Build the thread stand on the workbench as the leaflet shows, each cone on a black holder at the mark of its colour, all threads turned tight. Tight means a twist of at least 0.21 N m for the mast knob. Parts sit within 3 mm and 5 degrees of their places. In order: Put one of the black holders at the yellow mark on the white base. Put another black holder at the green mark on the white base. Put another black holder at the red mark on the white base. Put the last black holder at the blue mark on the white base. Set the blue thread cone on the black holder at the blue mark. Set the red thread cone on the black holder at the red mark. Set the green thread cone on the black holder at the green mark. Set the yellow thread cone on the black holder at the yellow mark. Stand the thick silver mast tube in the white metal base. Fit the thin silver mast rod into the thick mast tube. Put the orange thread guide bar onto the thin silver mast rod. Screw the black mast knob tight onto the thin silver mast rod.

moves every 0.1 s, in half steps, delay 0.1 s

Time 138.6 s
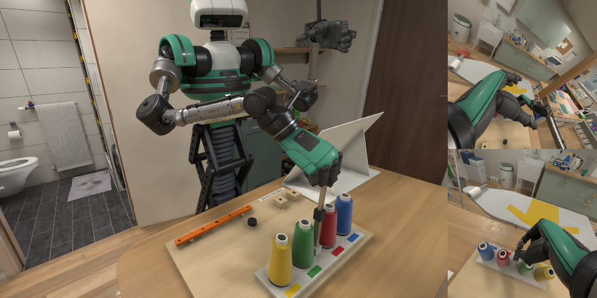C520 R553560349534591523554501416001t515534624i516555626m507545563r490543556l478542551e454531405 L568484408430528434430497572096t515512623i521394624m504394625r487393622l472396602e598540506

Rt500498500i499503500
Rt500492500i498510499m500499503r500498502l500499502
Rt500491500i499511499m500500504r500499504l501498503
Rt500495500m500497505r500497505l501498506
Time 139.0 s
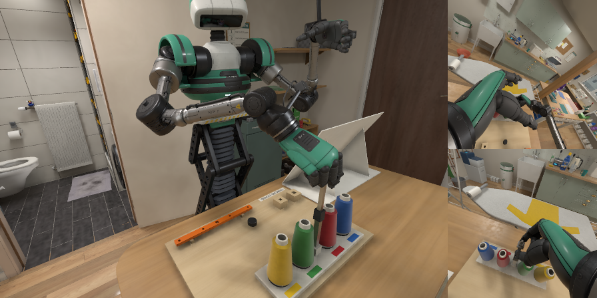C520 R553560349534591523554501416012t515527624i515564625m507544565r490542558l478541553e454532405 L568484408430528434430497572096t515512623i521394624m504394625r487393622l472396602e598540506

Rt500499500i500503500m500499507r500499506l500500504
Rl500500503
Rr500501503l500500502
Rm500500502r500500502
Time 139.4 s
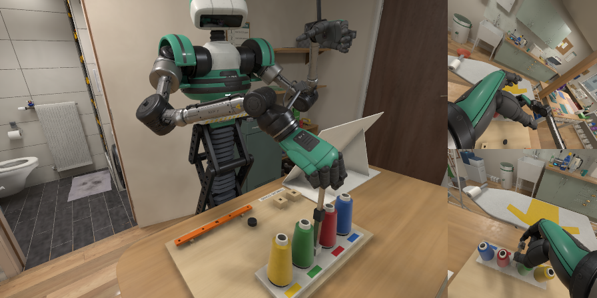C520 R553560349534591523554501416014t515526624i515568625m507543572r490541564l478540558e454532405 L568484408430528434430497572096t515512623i521394624m504394625r487393622l472396602e598540506

R496496499t500497500i500503500m499500502r500500502l500500501
R481488495l500500501
R462484494m500501501
R444494501498500501500l501499501
R431510517497500505500
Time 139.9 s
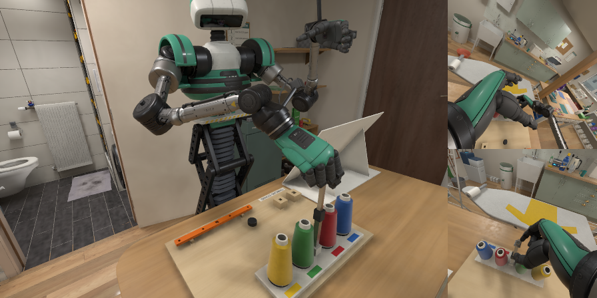C520 R548558348534591523554501416019t515523624i515570625m506543574r490541566l478540559e447531405 L569484408430528434430497572096t515512623i521394624m504394625r487393622l472396602e598540506

R421532531495500509500
R418546542494498509500
R414554550493498511500
R414554550493498511500
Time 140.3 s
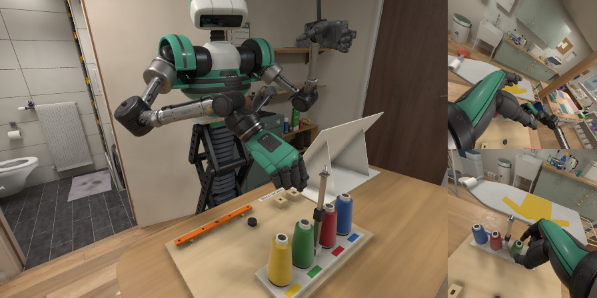C520 R533564354529594519554500416019t515523624i515571625m507544574r490541566l479539560e434533409 L568484408430528434431497572096t515512623i521394624m504394625r487393622l472396602e598540506

R415554548495500511500
R414556550495500509500
R414556550495498509500e419454530
R414554550493498511500e427442526
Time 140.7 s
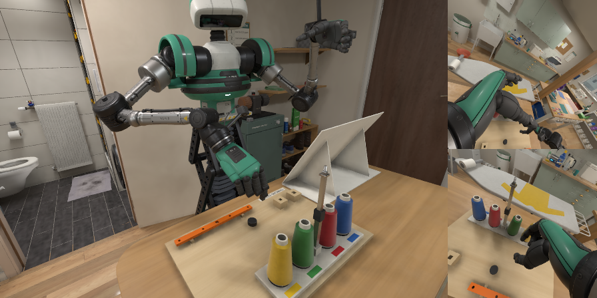C520 R513577365521597513554500416019t515523624i515571625m507544574r490541566l479539560e411526418 L568484408430528434431497572096t515512623i521394624m504394625r487393622l472396602e598540506

R414554550493500511500
R417554546495500511500
R431550540495500509500
R450548530496500507500
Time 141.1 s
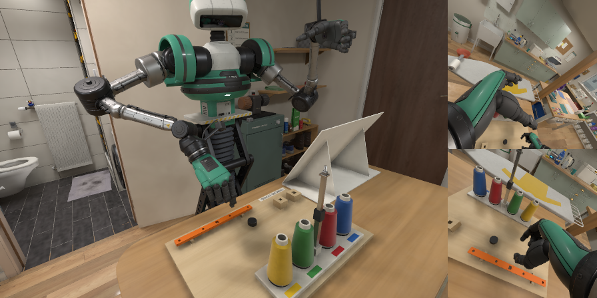C520 R495589375514599508555500416019t515523624i515571625m507544574r490541566l479539560e400514423 L568484408430528434430497572096t515512623i521394624m504394625r487393622l472396602e598540506

R472546519
R487540509
R497522503
R499506502
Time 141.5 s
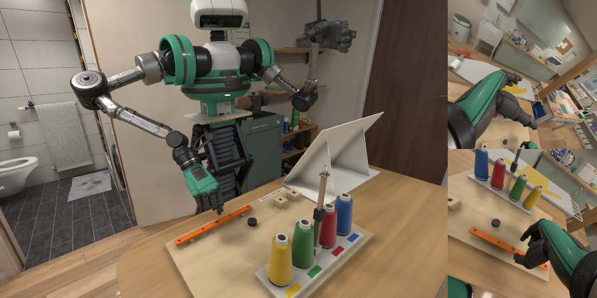C520 R490598378511599507555500416019t515523624i515571625m507544574r490541566l479539560e399515424 L568484408430528434430497572096t515512623i521394624m504394625r487393622l472396602e598540506

hold
hold
R501514498
R503528497499498502500
R503536497
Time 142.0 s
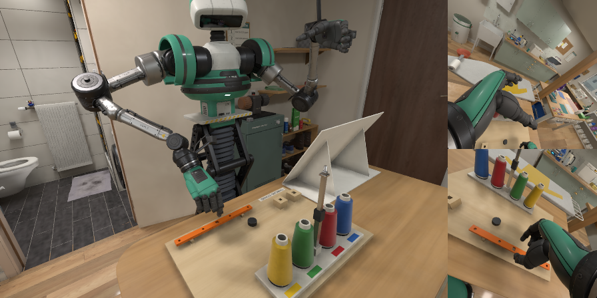C520 R490599378511599507555500416019t515523624i515571625m507544574r490541566l479539560e399516425 L568484408430528434430497572096t515512623i521394624m504394625r487393622l472396602e598540506

R504536499
R504534501
R502528501
R502516501
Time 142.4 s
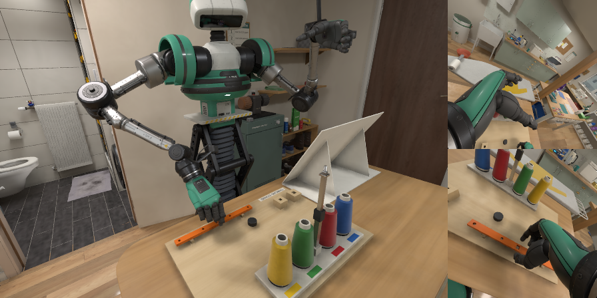C520 R490607378510599507555500417019t515523624i515571625m507544574r490541566l479539560e401523426 L568484408430528434430497572096t515512623i521394624m504394625r487393622l472396602e598540506

hold
hold
hold
R500500500t500504500i500496500
R500502500500502500500
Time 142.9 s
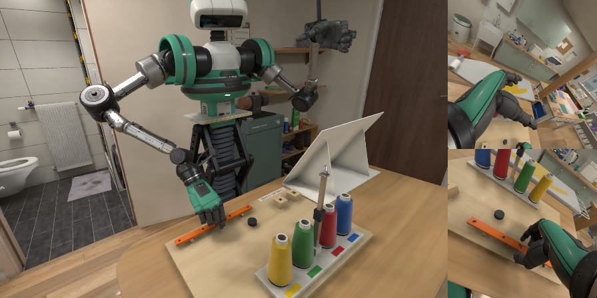C520 R490609378510599507555500417019t515523624i515571625m507544574r490541566l479539560e402524426 L568484408430528434430497572096t515512623i521394624m504394625r487393622l472396602e598540506

Rt500504500i500496500
R500502500500500500500t500503500i500496500
R500500500500498500500t500503500i500496500
Rt500503500i500496500
